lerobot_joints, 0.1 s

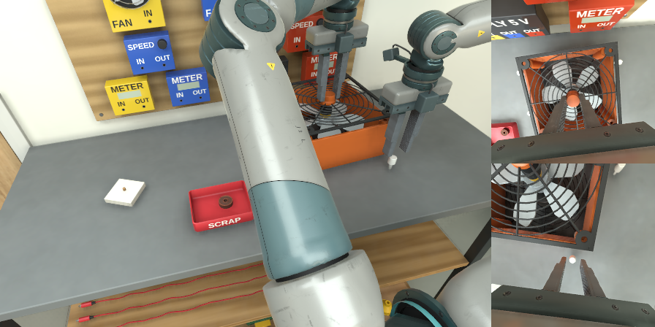R joints 128 29 -111 116 -61 76 -105, 490 -106 66, 0 0 -100, 5 -100 0, 35. L joints 122 7 -109 68 -55 90 -122, 656 -2 138, 0 0 -100, 5 -100 0, 31. Torso joints 467. Base. Camera 3 355 546, 74 -15 -66, -24 -97 -5
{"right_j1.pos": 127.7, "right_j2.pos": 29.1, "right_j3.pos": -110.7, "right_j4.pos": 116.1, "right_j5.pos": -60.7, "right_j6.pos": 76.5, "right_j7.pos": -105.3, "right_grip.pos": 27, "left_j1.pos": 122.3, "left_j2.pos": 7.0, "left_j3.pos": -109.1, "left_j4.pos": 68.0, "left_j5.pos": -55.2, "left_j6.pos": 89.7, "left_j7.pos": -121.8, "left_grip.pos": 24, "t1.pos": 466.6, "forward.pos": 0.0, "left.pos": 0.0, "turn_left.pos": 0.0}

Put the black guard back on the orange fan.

{"right_j1.pos": 127.7, "right_j2.pos": 29.1, "right_j3.pos": -110.7, "right_j4.pos": 116.1, "right_j5.pos": -60.7, "right_j6.pos": 76.5, "right_j7.pos": -105.3, "right_grip.pos": 27, "left_j1.pos": 122.2, "left_j2.pos": 7.1, "left_j3.pos": -109.2, "left_j4.pos": 68.4, "left_j5.pos": -55.3, "left_j6.pos": 89.5, "left_j7.pos": -121.6, "left_grip.pos": 0, "t1.pos": 466.6, "forward.pos": -0.1, "left.pos": 0.0, "turn_left.pos": 0.0}
